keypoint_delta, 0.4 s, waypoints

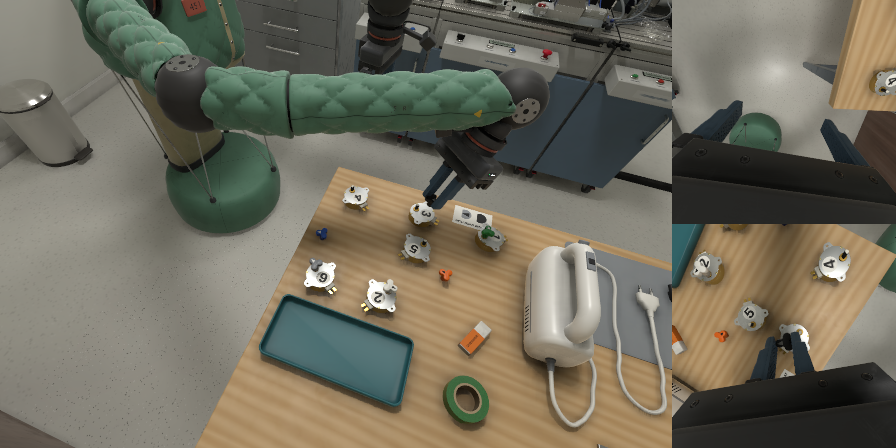R 211 480 420, -36 92 -16, -38 2 92, 21. L 108 434 680, 0 100 0, -50 0 -86, 110. Camera 560, 4 81 59, 100 -5 0

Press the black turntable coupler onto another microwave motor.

R489516502480501547507500512 L500501499500500500500501500
